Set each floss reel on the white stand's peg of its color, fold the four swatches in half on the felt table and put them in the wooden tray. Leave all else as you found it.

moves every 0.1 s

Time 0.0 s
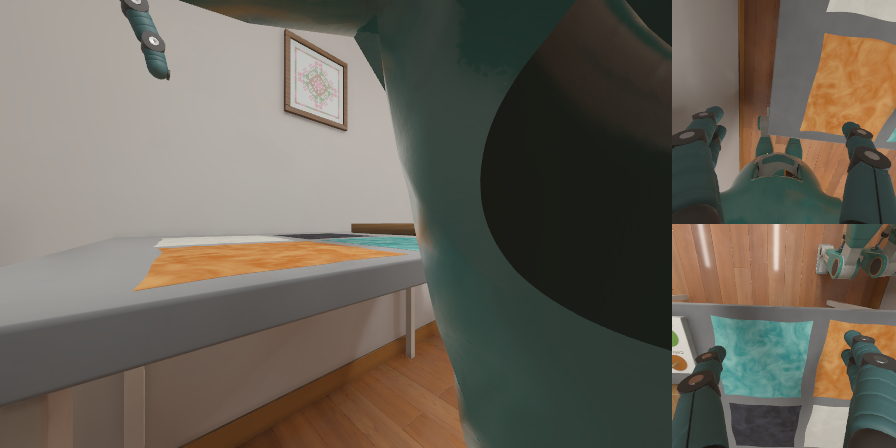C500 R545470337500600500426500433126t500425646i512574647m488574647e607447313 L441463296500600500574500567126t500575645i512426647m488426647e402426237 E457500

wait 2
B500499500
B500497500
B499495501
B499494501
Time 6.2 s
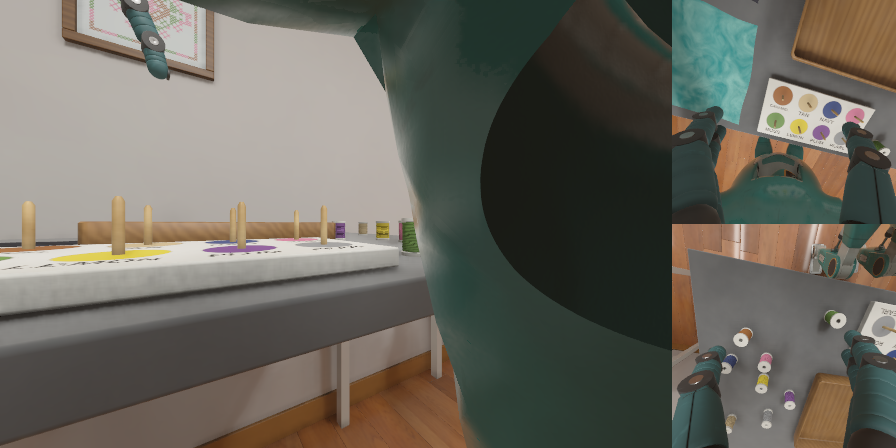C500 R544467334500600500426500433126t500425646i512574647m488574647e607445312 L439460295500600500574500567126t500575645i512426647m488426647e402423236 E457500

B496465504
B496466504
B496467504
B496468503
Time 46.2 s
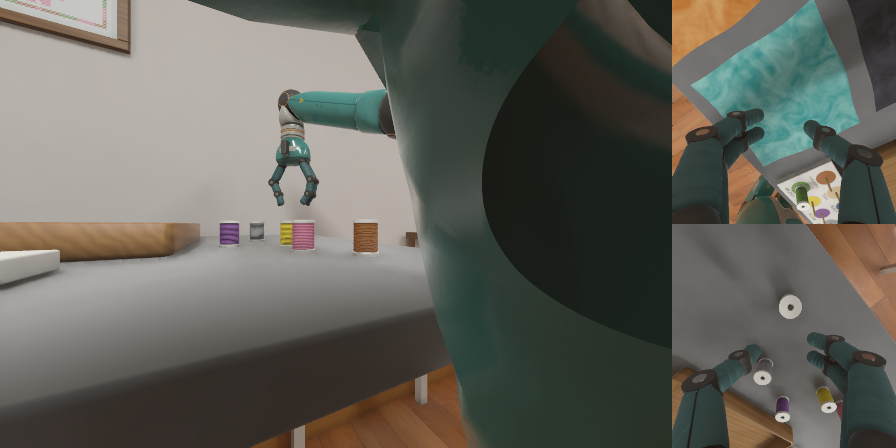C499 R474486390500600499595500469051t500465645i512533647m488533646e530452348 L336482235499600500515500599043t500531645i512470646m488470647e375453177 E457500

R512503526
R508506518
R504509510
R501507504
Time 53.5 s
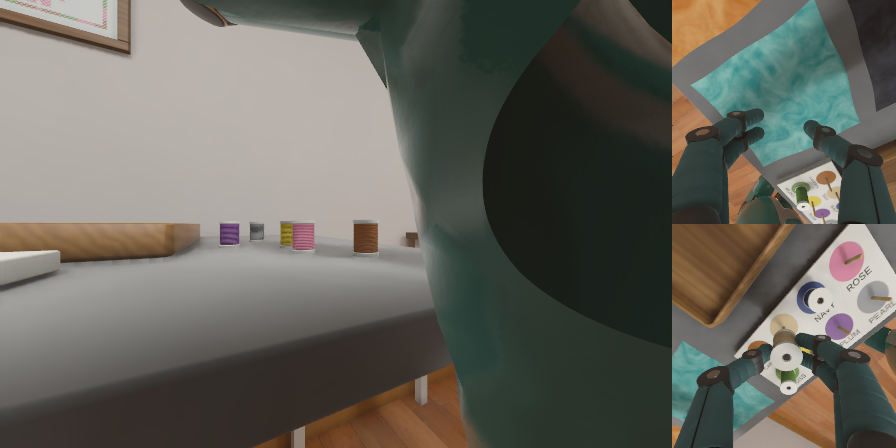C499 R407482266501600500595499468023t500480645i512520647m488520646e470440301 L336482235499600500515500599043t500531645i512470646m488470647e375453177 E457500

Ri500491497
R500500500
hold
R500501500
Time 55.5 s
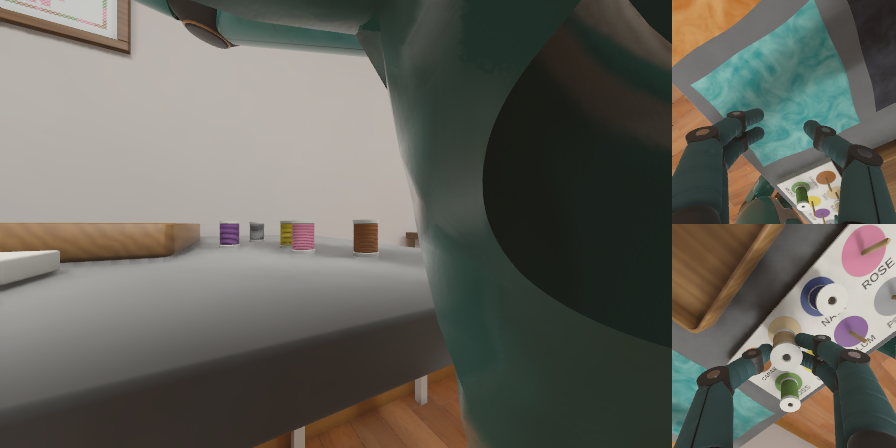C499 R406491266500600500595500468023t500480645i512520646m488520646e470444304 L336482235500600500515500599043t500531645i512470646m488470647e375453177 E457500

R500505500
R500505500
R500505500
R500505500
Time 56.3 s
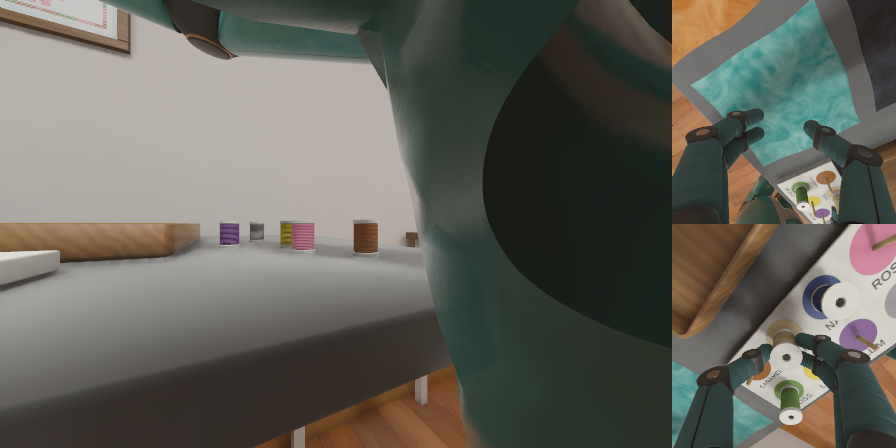C499 R406496266500600500595500468023t500480645i512520646m488520646e469446305 L336482235500600500515500599043t500531645i512470646m488470647e375453177 E457500

R500504500
R500503500
R500502500
R500502500
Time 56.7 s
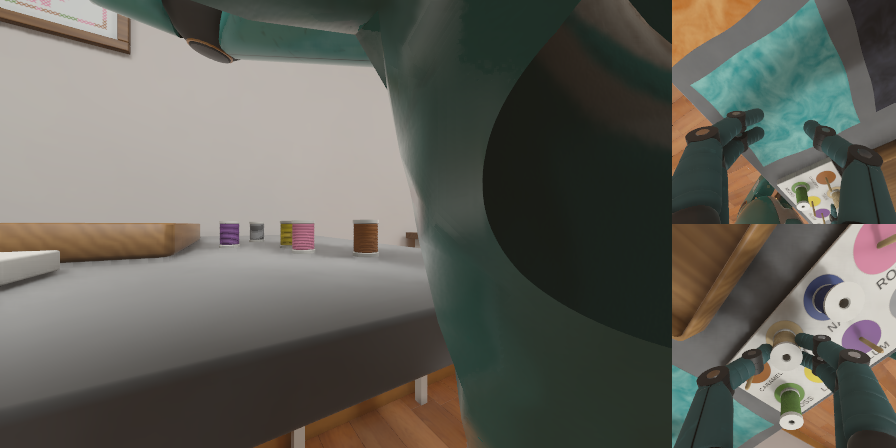C499 R406497266500600500595500468023t500480645i512520646m488520646e469447305 L336482235500600500515500599043t500531645i512470646m488470647e375453177 E457500

hold
hold
Rt500507498i500494498m500494498
Rt500502499i500498499m500498499
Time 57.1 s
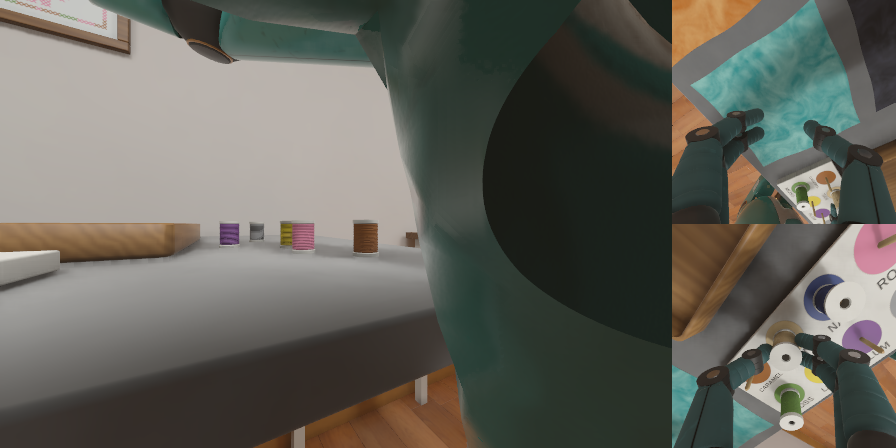C499 R406497266500600500595500468023t500480645i512520646m488520646e469447305 L336482235500600500515500599043t500531645i512470646m488470647e375453177 E457500

Rt500499500i500501500m500501500
Rt500498500i500502500m500502500
Rt500497500i500503500m500504500
Rt500496500i500504500m500505500
Rt500493500i500507500m500507500
hold
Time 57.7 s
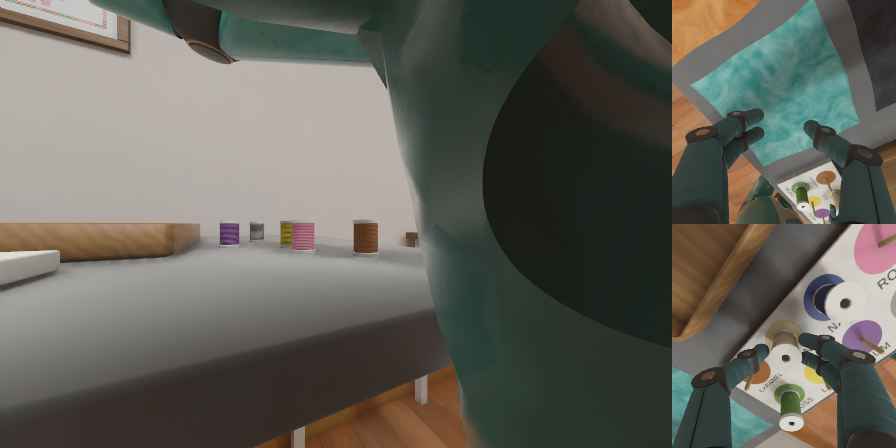C499 R406498266500600500595500468035t500474645i512525646m488526646e469447305 L336482235500600500515500599043t500531645i512470646m488470647e375453177 E457500

hold
hold
hold
hold
R500494500t500495500i500505500m500505500
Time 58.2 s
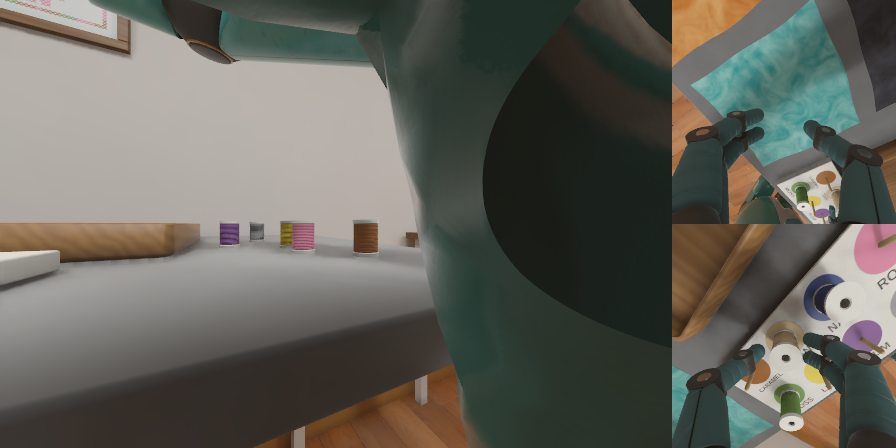C499 R406497266500600500595500468042t500470645i512529646m488529646e469447305 L336482235500600500515500599043t500531645i512470646m488470647e375453177 E457500

R500487500
R500480500
R501475501
R508473508
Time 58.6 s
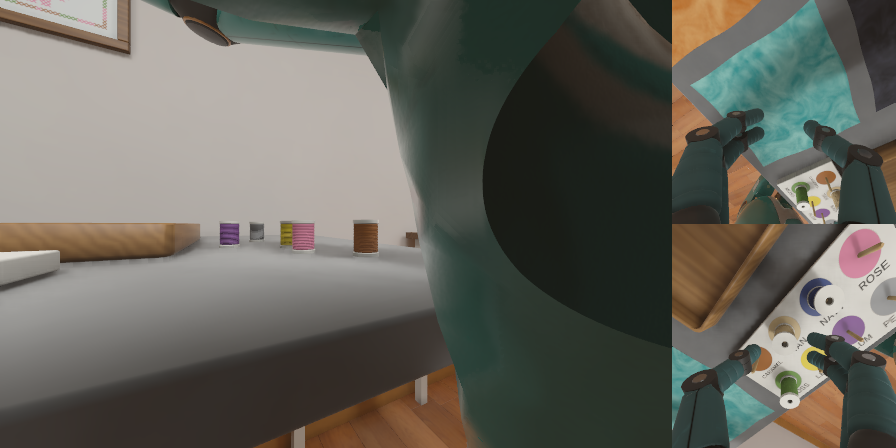C499 R406490266500600500595500468051t500466645i512533646m488533646e470443303 L336482235500600500515500599043t500531645i512470646m488470647e375453177 E457500

R516476517
R524485526
R530496532e527493535
R533501534500500499500
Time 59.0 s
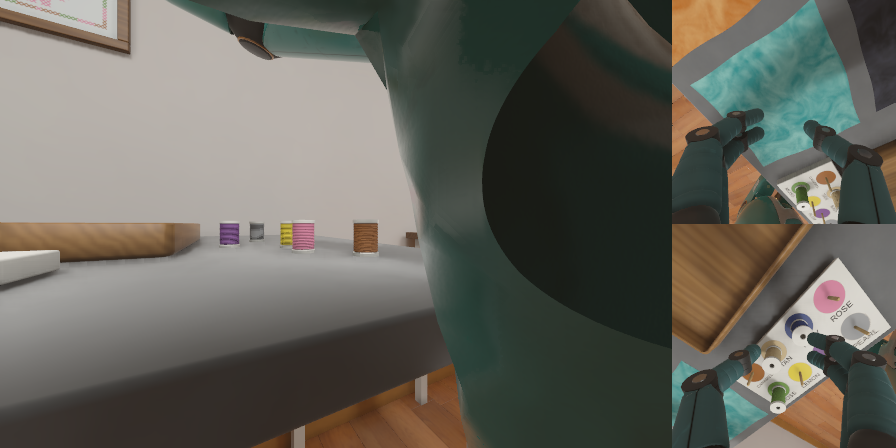C499 R418483278499600500595501468051t500465645i512533646m488534646e479439314 L336482235500600500515500599043t500531645i512470646m488470647e375453177 E457500

R533501534
R533501533
R532502533
R532501534
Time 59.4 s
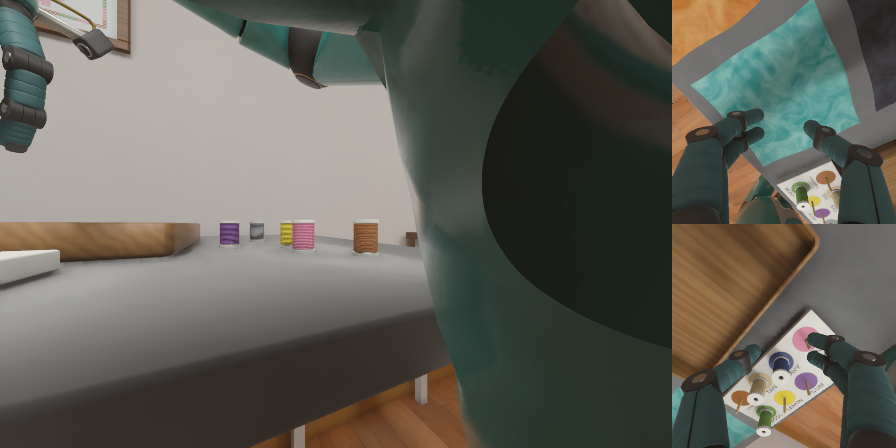C499 R432484292499600500595501468051t500465645i512533646m488534646e493439329 L336482235500600500515500599043t500531645i512470646m488470647e375453177 E457500

R533501535
R533501534
R533501533
R532501534e539504517
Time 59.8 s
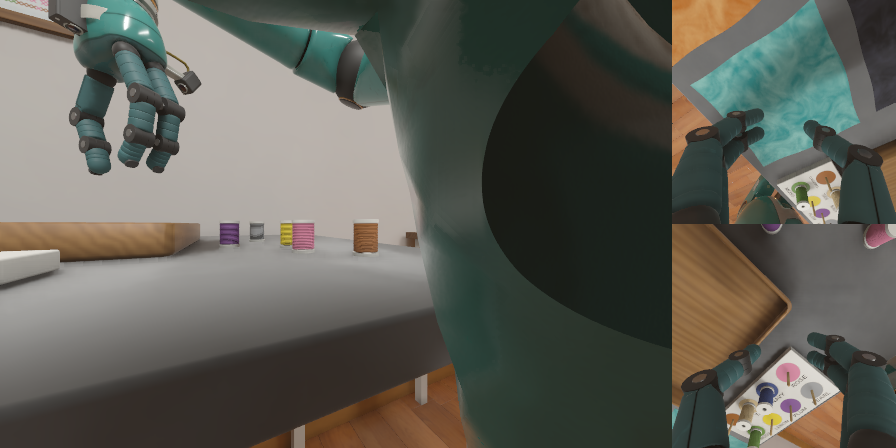C499 R447484307499600500595501468051t500465645i512533646m488534646e510442340 L336482235500600500515500599043t500531645i512470646m488470647e375453177 E457500

R532502534e540503514
R533502534
R533501533
R532501534
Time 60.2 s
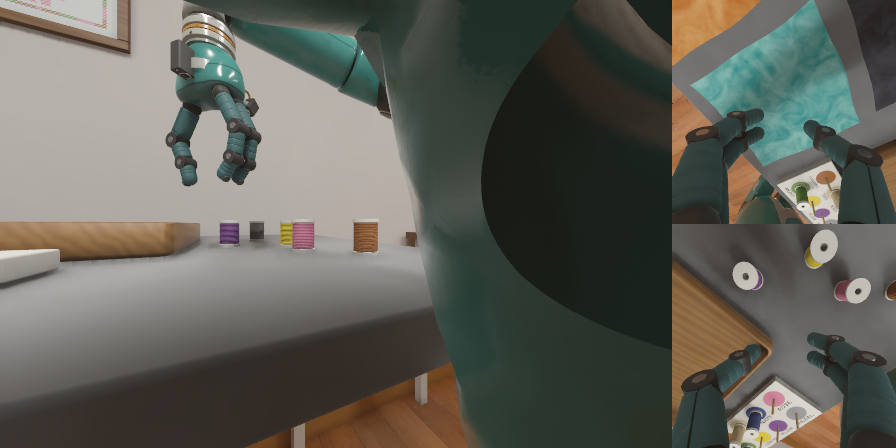C499 R461485322500600500595500468051t500465645i512533646m488534646e528444345 L336482235500600500515500599043t500531645i512470646m488470647e375453177 E457500

R531501534
R531501532
R529501530
R524502526
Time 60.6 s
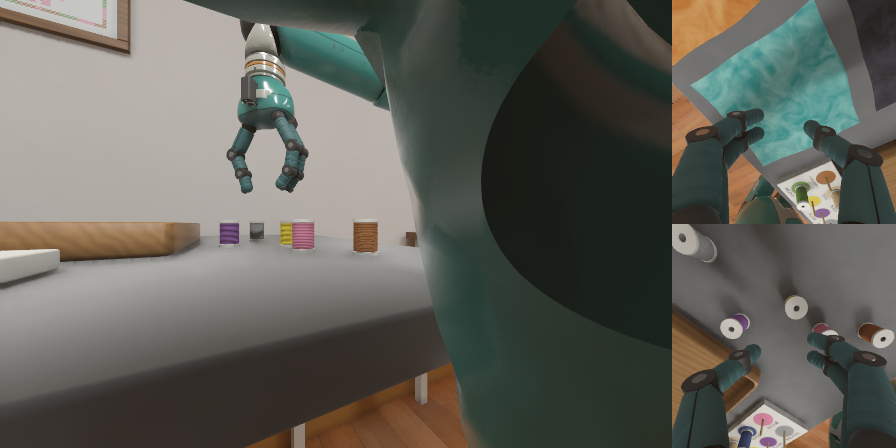C499 R474485336500600500595500468051t500465645i512533646m488534646e543448347 L336482235500600500515500599043t500531645i512470646m488470647e375453177 E457500

R520504521e523502498
R513507513
R507508507
R503506503
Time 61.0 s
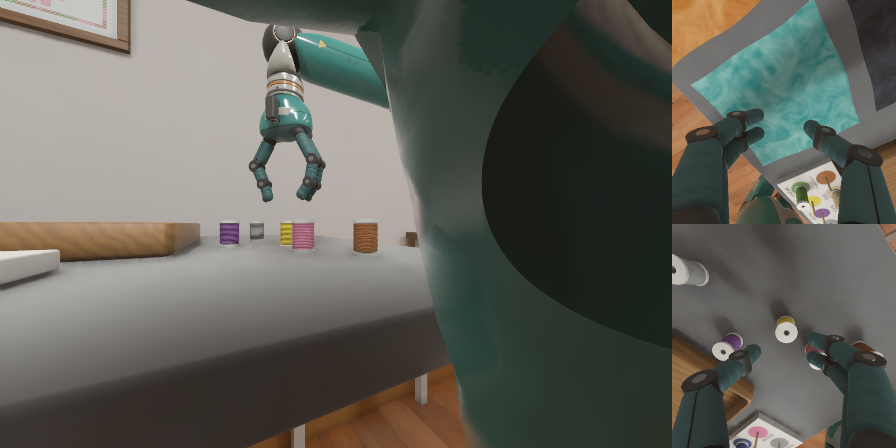C499 R479488341500600500595500468051t500465645i512533646m488534646e551449346 L336482235500600500515500599043t500531645i512470646m488470647e375453177 E457500

hold
hold
hold
R500503500t500501500i500499500m500499500
R500507501t500505499i500497500m500496500
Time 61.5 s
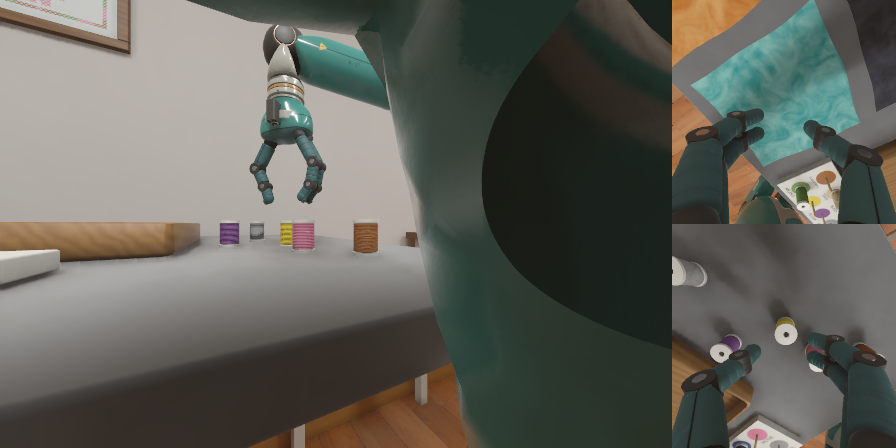C499 R480489341500600500595500468050t500466645i512533646m488533646e551449346 L336482235500600500515500599043t500531645i512470646m488470647e375453177 E457500

R501510501t500501500i500499500m500499500
R501513501t500505500i500496500m500496500
R501516501t500501500i500498500m500498500
R501518501t500504500i500497500m500497500
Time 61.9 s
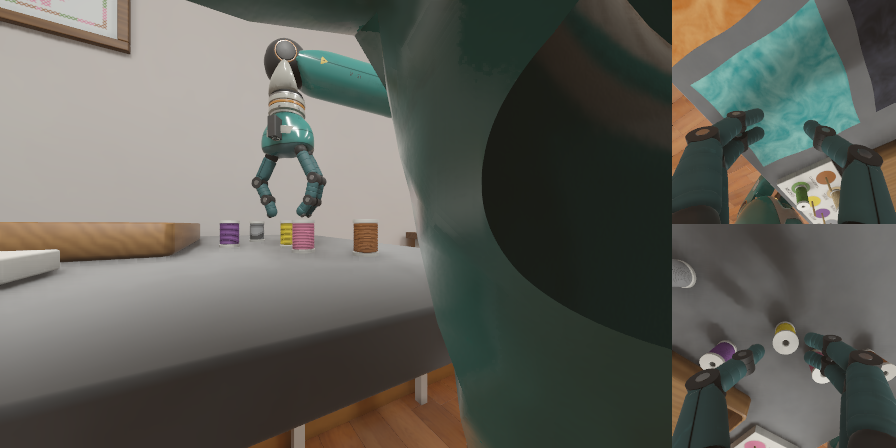C499 R480494341500600500595500468044t500470645i512530646m488530646e552451347 L336482235500600500515500599043t500531645i512470646m488470647e375453177 E457500

R501516501t500499500i500500501m500500501
R501514501i500501500m500501500
R500511500i500501500m500501500
R500508500
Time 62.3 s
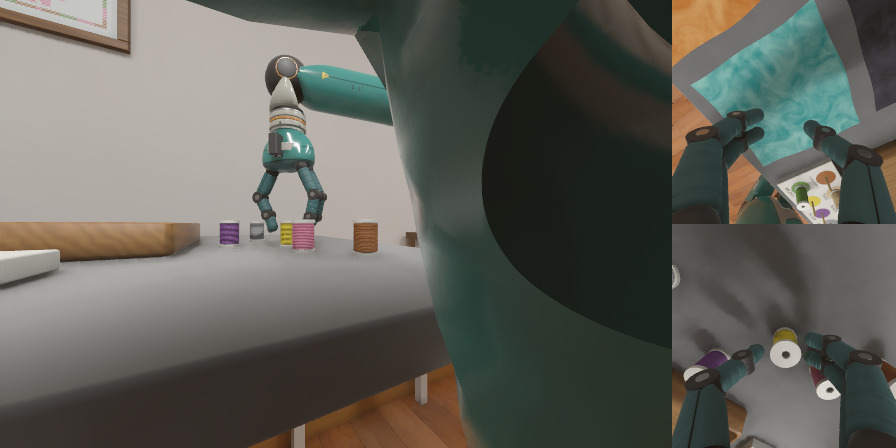C499 R480501342500600500595500468044t500469645i512530647m488530647e553453347 L336482235500600500515500599043t500531645i512470646m488470647e375453177 E457500

R500504500
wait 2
Rt500504500i500496500m500496500
Ri500495500m500495500
Rt500504500i500495500m500495500
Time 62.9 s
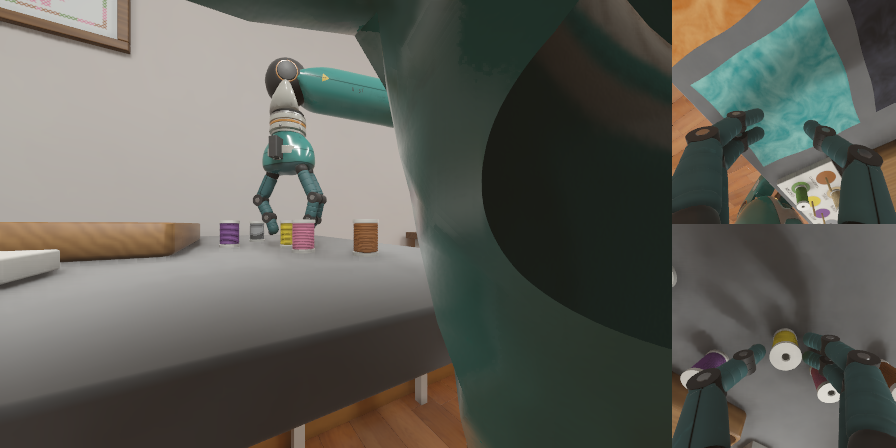C499 R480502342500600500595500468041t500471645i512529647m488529647e554454347 L336482235500600500515500599043t500531645i512470646m488470647e375453177 E457500

Rt500504500i500495500m500495500
Rt500504500i500495500m500495500
Rt500504500i500495500m500495500
Rt500504500i500495500m500495500
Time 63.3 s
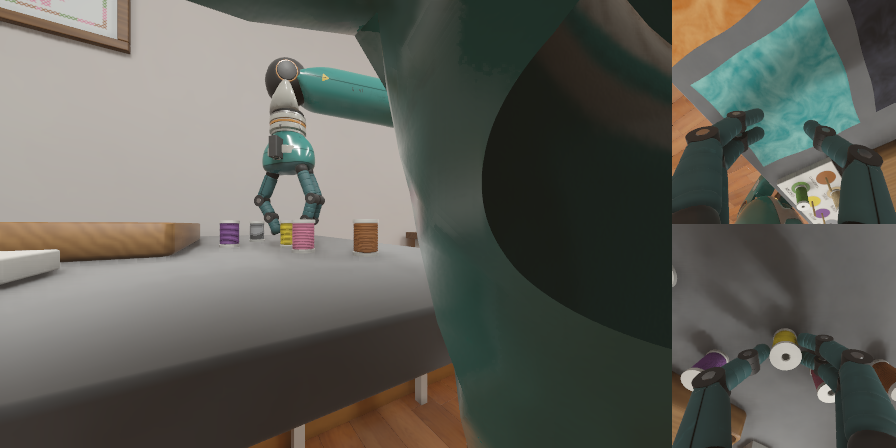C499 R480502342500600500595500468029t500476645i512522647m488522647e554454347 L336482235500600500515500599043t500531645i512470646m488470647e375453177 E457500

Rt500504500i500495500m500495500
Rt500499500i500499500m500499500
Rt500504499i500497499m500497499
Rt500508497i500494498m500494498
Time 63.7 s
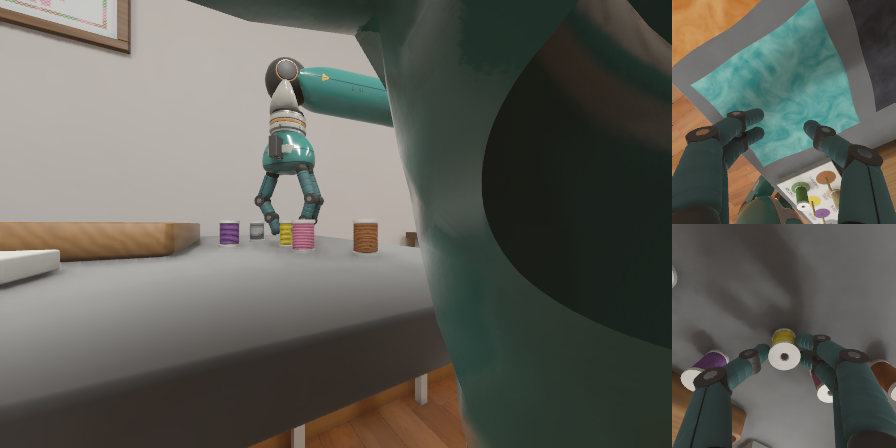C499 R480502342500600500595500468027t500477645i512520647m488520647e554454347 L336482235500600500515500599043t500531645i512470646m488470647e375453177 E457500

Rt500512496i500492497m500492497
hold
Ri500492497m500492497
hold
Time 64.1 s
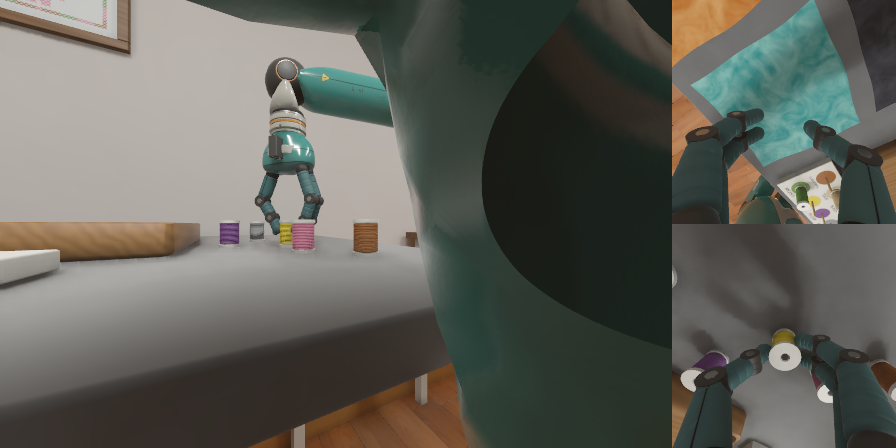C499 R480502342500600500595500468024t500479645i512519646m488519646e554454347 L336482235500600500515500599043t500531645i512470646m488470647e375453177 E457500

hold
R500494500i500492498
R500487500
R500479500
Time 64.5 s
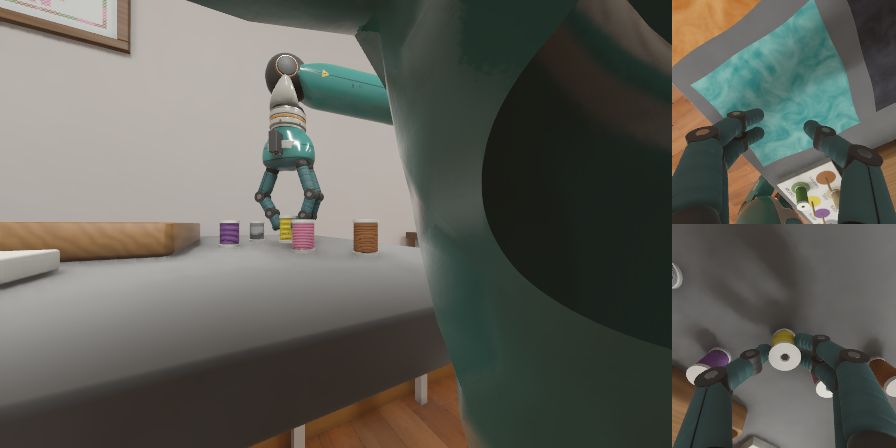C499 R480500342500600500595500468024t500478645i512519646m488519646e553453347 L336482235500600500515500599043t500531645i512470646m488470647e375453177 E457500

R499473500
R498466498e493486497
R496463494
R487471482
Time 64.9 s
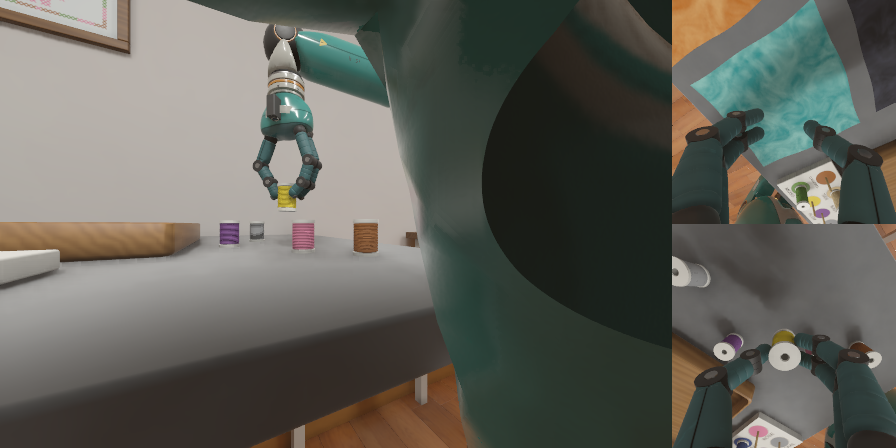C499 R479485340500600500595500468024t500478645i512519646m488519646e550448346 L336482235499600500515500599043t500531645i512470646m488470647e375453177 E457500

R478483470
R474493463
R473499460
R472501460
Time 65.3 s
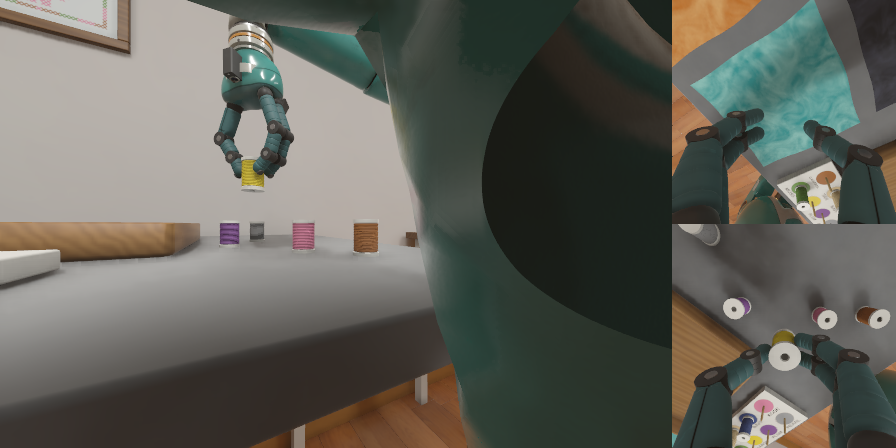C499 R469481326500600500595500468024t500478645i512519646m488519646e537444346 L336482235499600500515500599043t500531645i512470646m488470647e375453177 E457500

R472500460e464489493
R473500460
R473500461
R472501461
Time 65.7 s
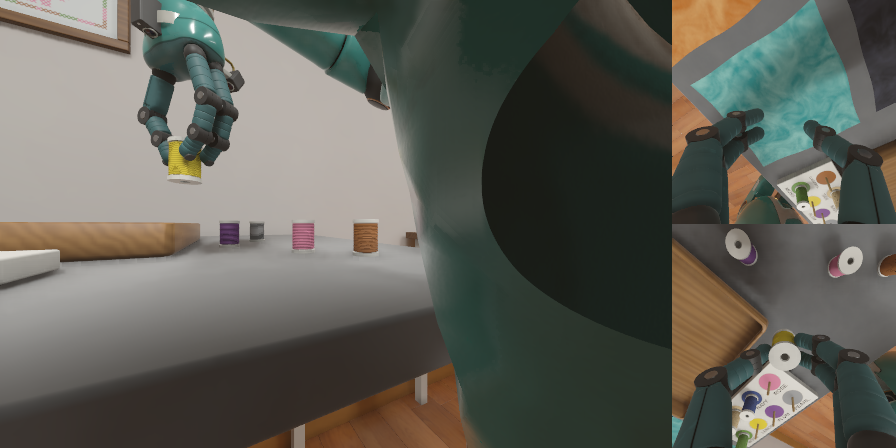C499 R458481310500600501595500468024t500478645i512519646m488519646e520440342 L336482235499600500515500599043t500531645i512470646m488470647e375453177 E457500

R472501460
R472500460
R473500461e464491478
R472501460e465490475
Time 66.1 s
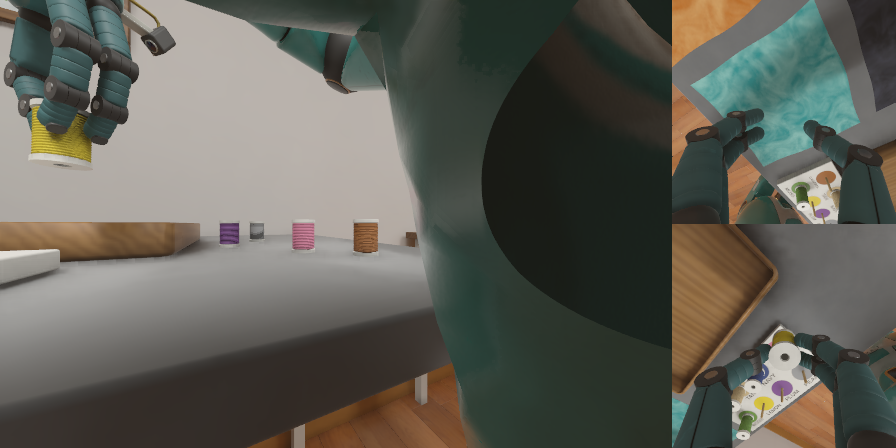C499 R444481291500600500595500468024t500478645i512519646m488519646e503437334 L336482235499600500515500599043t500531645i512470646m488470647e375453177 E457500

R473500461
R472500461
R472501461
R472501460
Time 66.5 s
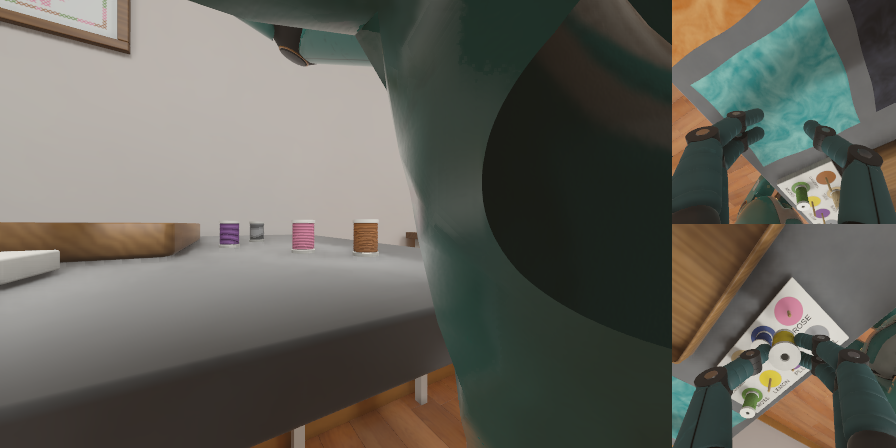C499 R432481274501600500595500468024t500478645i512519646m488519646e487435321 L336482235499600500515500599043t500531645i512470646m488470647e375453177 E457500

R473500461
R474500462
R476501464
R479500470
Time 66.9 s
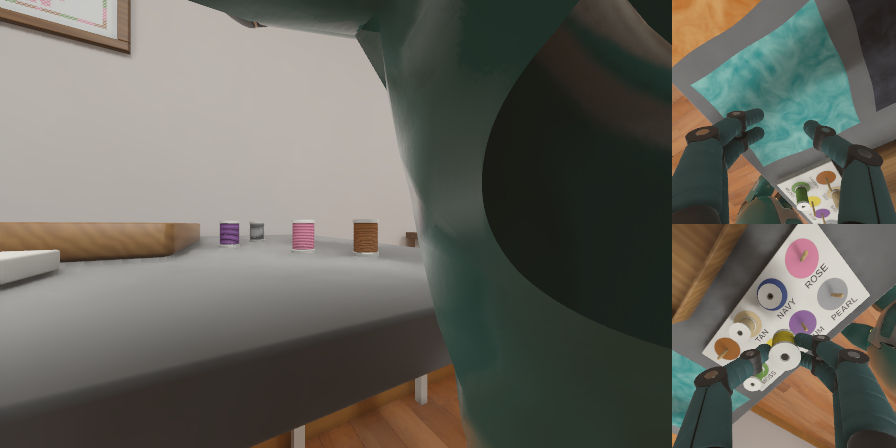C499 R422481259501600500595499468024t500478645i512519646m488519646e475435306 L336482235499600500515500599043t500531645i512470646m488470647e375453177 E457500

R483501476
R488504483
R492506489
R496504495
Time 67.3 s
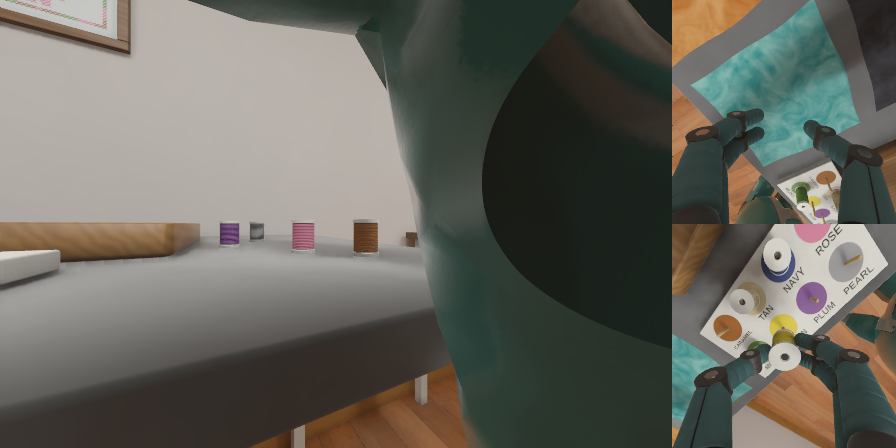C499 R415482249501600500595499468024t500478645i512519646m488519646e470436297 L336482235499600500515500599043t500531645i512470646m488470647e375453177 E457500

hold
hold
hold
R500501500
R501503501
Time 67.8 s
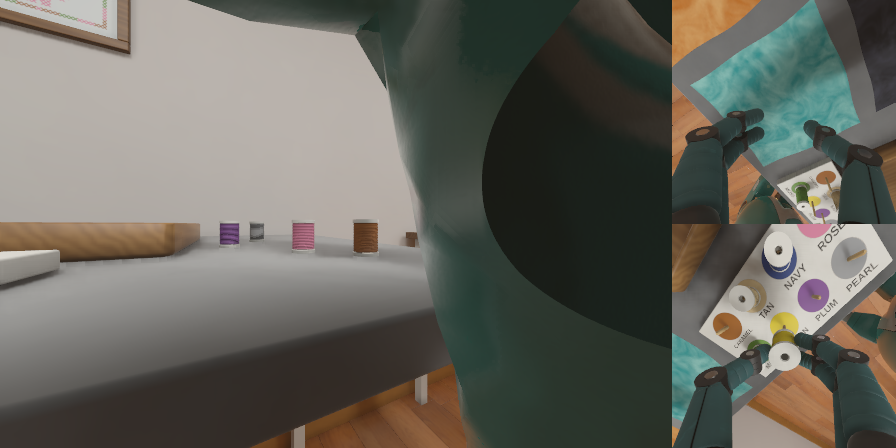C499 R414483249500600500595500468024t500478645i512519646m488519646e470436297 L336482235500600500515500599043t500531645i512470646m488470647e375453177 E457500

R501505501
R500506501
R500506500
R501505500
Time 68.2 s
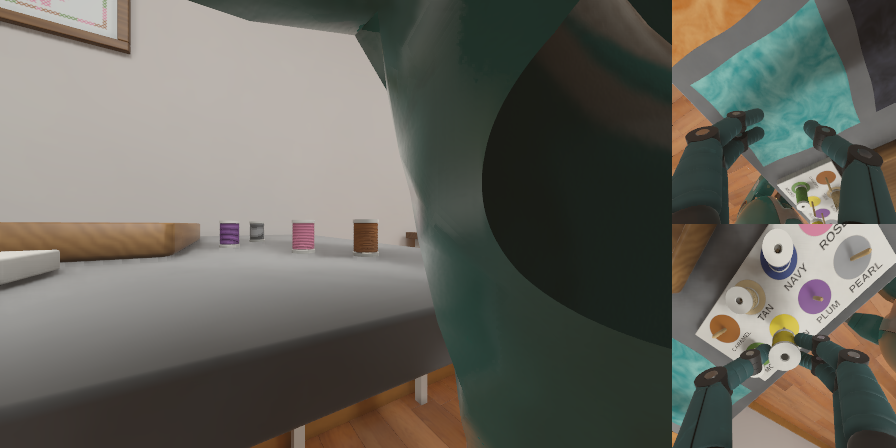C499 R415486249500600500595500468024t500478645i512519646m488519646e470437298 L336482235500600500515500599043t500531645i512470646m488470647e375453177 E457500

R501505500
R500505500
R499505500
R500505500
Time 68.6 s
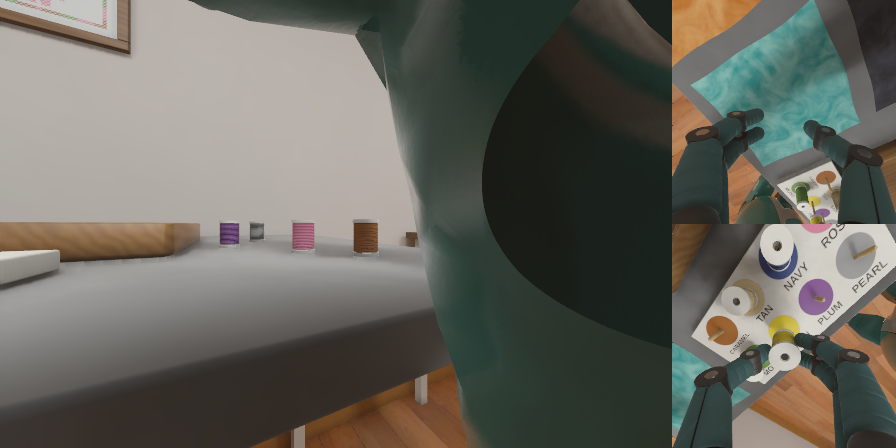C499 R415488249500600500595500468024t500478645i512519646m488519646e470438298 L336482235500600500515500599043t500531645i512470646m488470647e375453177 E457500

R500505500
R500505500
R500505499
R500505500
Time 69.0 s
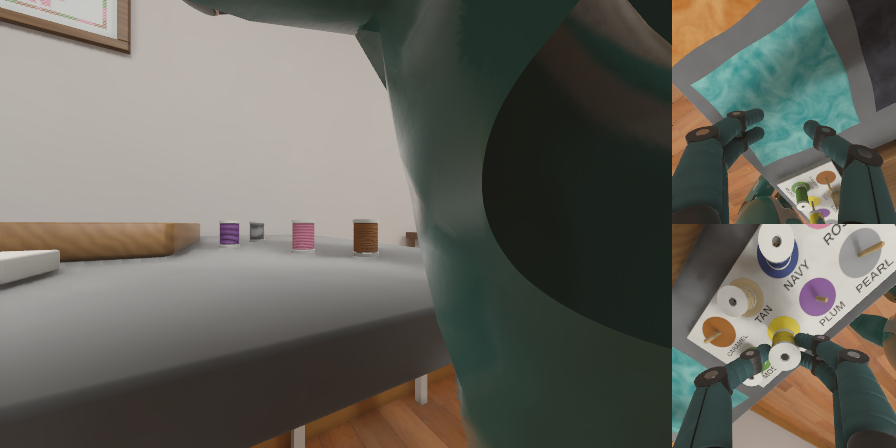C499 R415490249500600500595500468024t500478645i512519646m488519646e469439299 L336482235500600500515500599043t500531645i512470646m488470647e375453177 E457500

R500505500
R500505500
R500506500
R500506500
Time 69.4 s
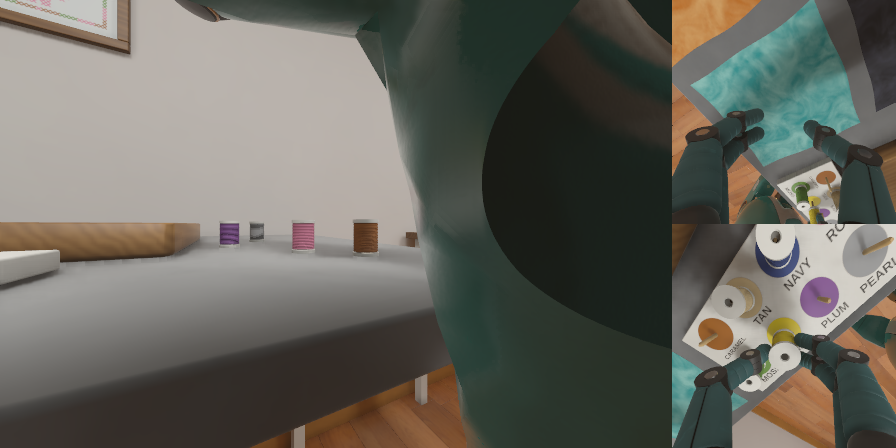C499 R415493249500600500595500468024t500478645i512519646m488519646e469440299 L336482235500600500515500599043t500531645i512470646m488470647e375453177 E457500

R500505500m500493498
R500505500
R500505500
R500505500
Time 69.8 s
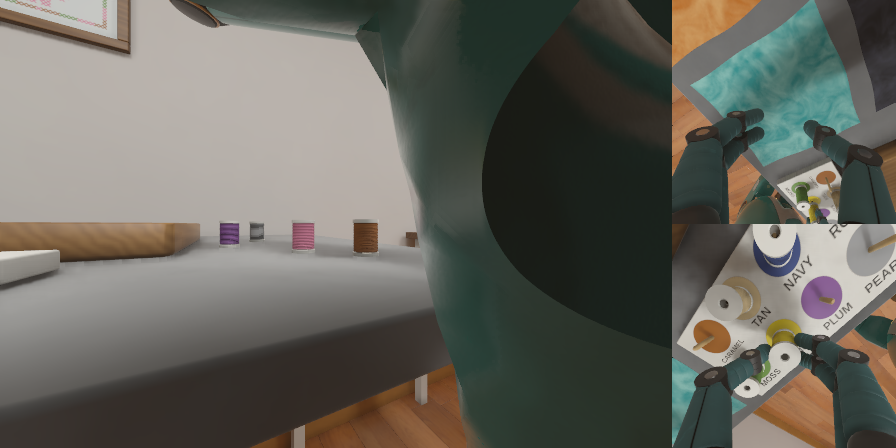C499 R415495249500600500595500468024t500478645i512519646m488519646e469441300 L336482235500600500515500599043t500531645i512470646m488470647e375453177 E457500

R500505500
R500505500
R500504500
R500503500
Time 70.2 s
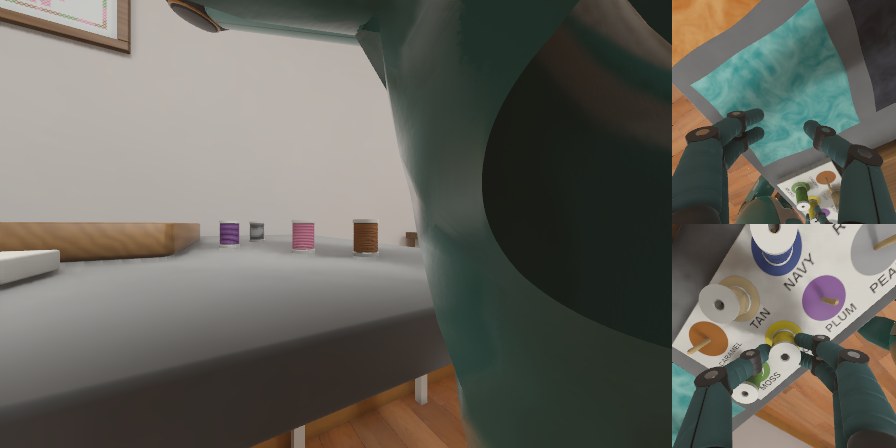C499 R415497249500600500595500468024t500478645i512519646m488519646e469442300 L336482235500600500515500599043t500531645i512470646m488470647e375453177 E457500

R500502500
R500502500
R501502500
hold
hold
